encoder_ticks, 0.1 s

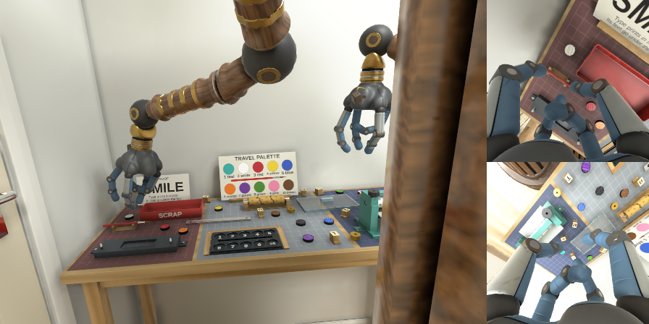R joints 80 43 -98 125 45 -108 52, 509 -288 233, 4 3 -100, 98 -19 3, 33, tips 0 -25 179, 50 0 179, 0 28 179, 26 0 114. L joints -38 55 98 80 -62 -63 110, 715 386 89, 10 24 -97, 92 -40 -1, 20, tips 0 20 179, 67 0 179, 0 -20 179, 26 0 114. Torso joints 536. Camera -128 247 402, 94 -25 -25, -27 -96 -6
2958,2536,932,3474,2565,824,2636,33,0,-25,179,50,0,179,0,28,179,26,0,114,1612,2678,3166,2959,1345,1326,3300,20,0,20,179,67,0,179,0,-20,179,26,0,114,536

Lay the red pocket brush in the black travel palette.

2958,2536,932,3474,2565,824,2636,33,0,-25,179,50,0,179,0,28,179,26,0,114,1647,2675,3158,2913,1302,1347,3417,20,0,20,179,68,0,179,0,-20,179,26,0,114,536
